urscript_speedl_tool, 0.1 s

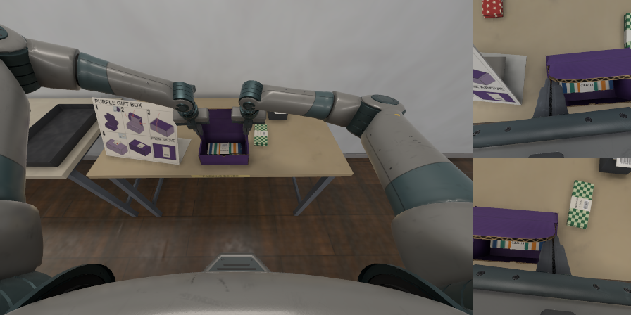R 46 511 550, 0 93 38, 100 2 -5, 2. L -172 512 547, -1 92 38, 100 -2 7, 2. Base. Head 0 52. Camera 685, 0 79 61, 100 0 0

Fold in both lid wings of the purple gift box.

speedl(in_tool([-0.078, 0.006, 0.037, 0.05, 0.64, -0.09]), a=5) # right
rq_move(255) # right
speedl(in_tool([-0.072, -0.005, 0.035, -0.06, 0.66, 0.09]), a=5) # left
rq_move(255) # left
set_base([0.000, 0.000, 0.00])
set_head([0.00, 0.00])
